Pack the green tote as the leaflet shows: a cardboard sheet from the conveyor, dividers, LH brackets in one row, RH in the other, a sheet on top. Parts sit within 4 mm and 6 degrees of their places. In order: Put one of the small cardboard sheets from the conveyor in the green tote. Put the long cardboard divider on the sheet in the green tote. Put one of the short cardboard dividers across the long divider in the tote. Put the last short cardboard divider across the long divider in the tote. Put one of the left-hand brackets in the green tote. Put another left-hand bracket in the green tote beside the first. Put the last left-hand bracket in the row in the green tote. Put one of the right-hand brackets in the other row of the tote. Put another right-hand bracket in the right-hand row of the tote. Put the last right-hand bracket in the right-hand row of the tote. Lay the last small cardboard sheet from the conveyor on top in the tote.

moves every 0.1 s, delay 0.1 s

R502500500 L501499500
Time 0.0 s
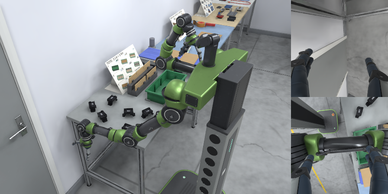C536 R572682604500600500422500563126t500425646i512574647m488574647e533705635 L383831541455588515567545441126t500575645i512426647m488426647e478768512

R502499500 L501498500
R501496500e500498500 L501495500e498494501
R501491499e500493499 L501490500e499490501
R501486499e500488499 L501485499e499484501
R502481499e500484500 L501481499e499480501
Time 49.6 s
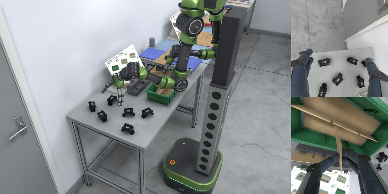C536 R540754684464593498493495400000t500493644i512507646m488508646e644710682 L446720548462591483425481564126t500575645i512426647m488426647e551714577

R538505499500525503500
R531505499499520503500
R523504500499515502500
R517503500499510501500
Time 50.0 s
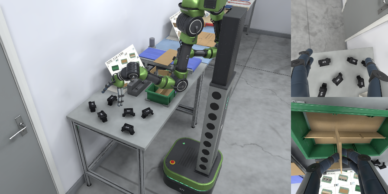C536 R554756684461592510462494408000t500493644i512507646m488508646e651707689 L447720548462591483425481564126t500575645i512426647m488426647e551714577

hold
hold
R502500500500501500500
hold
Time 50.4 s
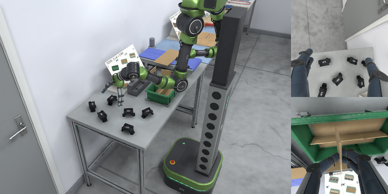C536 R558756684461591512454492411000t500493644i512507646m488508646e653706691 L447720548462591483425481564126t500575645i512426647m488426647e551714577

hold
hold
R501503500497500501500t500524486m500479489
R501506500495500502500
R502510500495500502500
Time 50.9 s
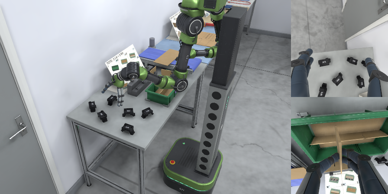C536 R558757684461591511454491412000t500493644i512507646m488508646e654706690 L447720548462591483425481564126t500575645i512426647m488426647e551714577

R502512500
R500512501
R498510502
R499510501501500502500
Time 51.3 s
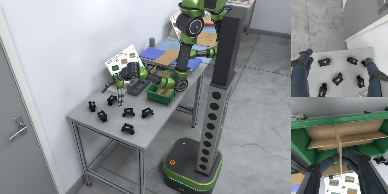C536 R558761684459591508454487412000t500493644i512507646m488508646e655706689 L447720548462591483425481564126t500575645i512426647m488426647e551714577

R501511500502500504500
R503513499502500505500
R504515499502500505500
R504516499502500504500
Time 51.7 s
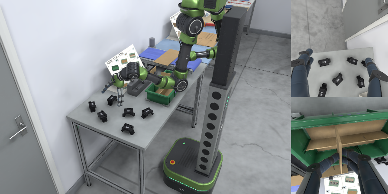C536 R557765685456589510454487412000t500493644i512507646m488508646e656705691 L446720548462591483425481564126t500575645i512426647m488426647e551714577

R503516499502500503500
R502511499
hold
R501501500500500501500
